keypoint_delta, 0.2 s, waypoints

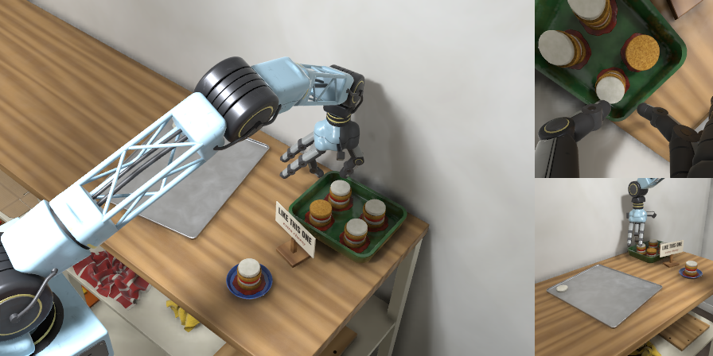R 182 1227 1270, -1 100 1, -100 -1 2, 40, tips 0 -33 176, 30 124 157, 0 31 178, -30 124 157. Base. Camera 2195, 1 70 71, 100 -1 0

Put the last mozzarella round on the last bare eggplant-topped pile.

R455497530505501501496500500t500500500i500500500m500500500r500500500
